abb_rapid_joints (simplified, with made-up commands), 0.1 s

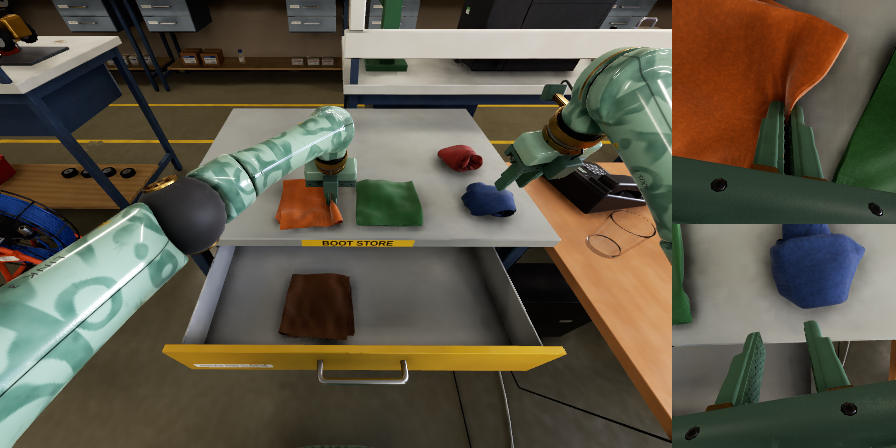R joints 65 46 -29 100 109 -138 71, 581 -343 942, 31 0 -95, 18 -98 5, 34. L joints 88 -6 -74 37 92 -100 72, 664 11 817, 14 0 -99, 0 -100 0, 3. Torso joints 230. Base. Head 0 49. Camera 192 0 1261, 66 0 -75, 0 -100 0
T_ROB_R: MoveAbsJ [65.4,45.8,-28.7,100.1,109.3,-138.4,70.8], v10, fine, tool0;
T_ROB_R: g_MoveTo 33.8;
T_ROB_L: MoveAbsJ [88.5,-6.3,-73.5,36.7,92.1,-99.7,72.2], v10, fine, tool0;
T_ROB_L: g_MoveTo 3.2;
Set_torso [230.4];
Set_base [0.0,0.0,0.0];
Set_head [0.0,48.7];

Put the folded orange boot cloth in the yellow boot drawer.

T_ROB_R: MoveAbsJ [65.5,45.9,-28.7,100.2,109.4,-138.4,70.9], v10, fine, tool0;
T_ROB_L: MoveAbsJ [89.1,-4.9,-73.0,39.4,93.2,-101.8,74.0], v150, fine, tool0;
T_ROB_L: g_MoveTo 0.0;
Set_base [0.1,0.0,0.0];
Set_head [0.0,48.6];
